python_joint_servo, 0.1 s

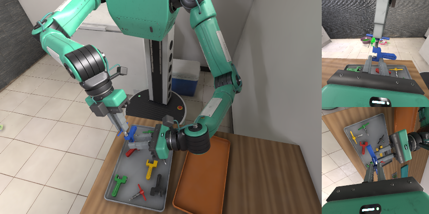R joints 80 -5 -73 64 -106 79 -115, 661 204 990, 12 35 -93, -4 94 35, 11. L joints 30 38 -20 84 -71 68 -83, 665 238 923, 26 -92 -28, -95 -20 -23, 20. Torso joints 628. Camera 876 428 1408, -60 -26 -76, -38 93 -1
right.servo_j([1.389, -0.090, -1.275, 1.109, -1.845, 1.377, -2.015])
right.gripper.move(0.011)
left.servo_j([0.522, 0.658, -0.345, 1.464, -1.233, 1.183, -1.447])
left.gripper.move(0.020)
torso.move(0.628)

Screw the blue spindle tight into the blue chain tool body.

right.servo_j([1.389, -0.090, -1.276, 1.108, -1.844, 1.375, -2.028])
right.gripper.move(0.000)
left.servo_j([0.522, 0.658, -0.344, 1.464, -1.231, 1.184, -1.448])
left.gripper.move(0.000)
